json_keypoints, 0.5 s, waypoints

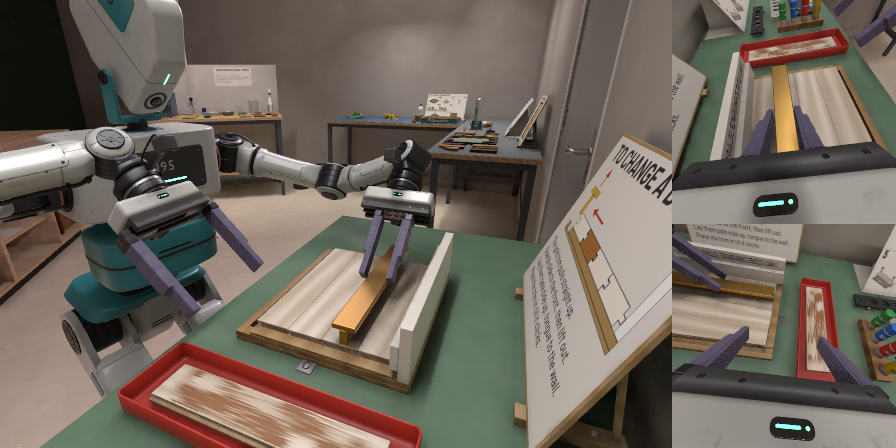R 500 -123 99, 72 15 -68, 21 -98 0, 127. L 627 98 58, 16 -75 -64, -98 -21 0, 37. Base. Camera 911 -398 368, -56 74 -36, 80 60 -1
{"right": {"points": [413.7, -141.8, 180.3, 485.0, -51.3, 99.4, 515.6, -195.4, 99.2]}, "left": {"points": [607.8, 188.9, 134.5, 598.7, 92.4, 58.1, 654.8, 104.2, 58.0]}, "base": [0.0, 0.0, 0.000]}

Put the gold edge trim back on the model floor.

{"right": {"points": [439.6, -218.6, 199.6, 511.7, -128.0, 119.4, 542.5, -272.1, 119.6]}, "left": {"points": [607.7, 188.5, 134.0, 616.5, 96.1, 57.2, 636.5, 100.3, 57.1]}}
